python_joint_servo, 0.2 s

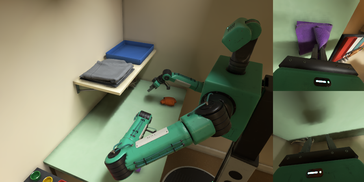R joints 13 35 -16 109 30 -72 16, 621 -310 113, 61 11 -79, -17 99 1, 50. L joints 57 43 -93 118 49 -112 88, 420 269 68, 1 55 -84, -19 82 54, 7. Torso joints 729. Base. Camera 63 836 953, 43 -71 -56, -85 -53 2
right.servo_j([0.235, 0.612, -0.286, 1.909, 0.516, -1.256, 0.277])
right.gripper.move(0.050)
left.servo_j([0.992, 0.747, -1.619, 2.055, 0.848, -1.957, 1.544])
left.gripper.move(0.007)
torso.move(0.729)
base.move(0.000, 0.000, 0.000)

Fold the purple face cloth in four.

left.servo_j([1.011, 0.701, -1.660, 2.013, 0.864, -1.995, 1.561])
left.gripper.move(0.005)
